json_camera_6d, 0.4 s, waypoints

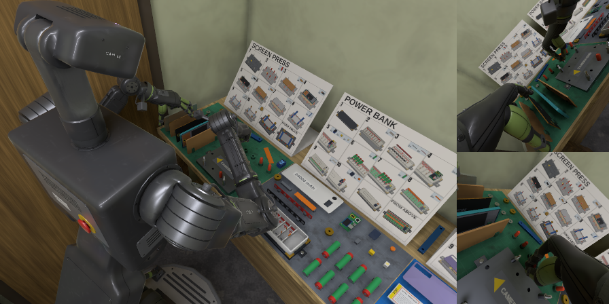R 21 -24 1126, 0 69 72, 52 -62 59, 0, tips 17 37 124, 23 48 125, 6 57 125, -10 41 58, -21 40 53. L -196 -126 1154, 12 62 78, -94 32 -12, 96, tips 15 12 123, 23 -106 124, 6 -106 125, -10 -40 66, -21 -39 60. Base. Camera 862, 1 -70 -72
{"right": {"position": [0.021, -0.024, 1.126], "rotation": [-0.854, -0.378, 0.358, 0.521, -0.616, 0.591], "gripper": 0.000, "thumb": [0.017, 0.037, 0.124], "index": [0.023, 0.048, 0.125], "middle": [0.006, 0.057, 0.125], "ring": [-0.010, 0.041, 0.058], "little": [-0.021, 0.040, 0.053]}, "left": {"position": [-0.196, -0.126, 1.154], "rotation": [0.324, 0.716, -0.618, -0.939, 0.325, -0.116], "gripper": 0.096, "thumb": [0.015, 0.012, 0.123], "index": [0.023, -0.106, 0.124], "middle": [0.006, -0.106, 0.125], "ring": [-0.010, -0.040, 0.066], "little": [-0.021, -0.039, 0.060]}, "base": [0.000, 0.000, 0.000]}

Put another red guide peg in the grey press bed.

{"right": {"position": [-0.042, 0.014, 1.088], "rotation": [-0.854, -0.377, 0.359, 0.521, -0.613, 0.594], "gripper": 0.000, "thumb": [0.016, 0.047, 0.121], "index": [0.023, 0.047, 0.123], "middle": [0.005, 0.049, 0.122], "ring": [-0.011, 0.042, 0.056], "little": [-0.021, 0.041, 0.051]}, "left": {"position": [-0.196, -0.126, 1.154], "rotation": [0.324, 0.716, -0.618, -0.939, 0.325, -0.116], "gripper": 0.096, "thumb": [0.015, 0.012, 0.123], "index": [0.023, -0.106, 0.124], "middle": [0.006, -0.106, 0.125], "ring": [-0.010, -0.040, 0.066], "little": [-0.021, -0.039, 0.060]}, "base": [0.000, 0.000, 0.000]}
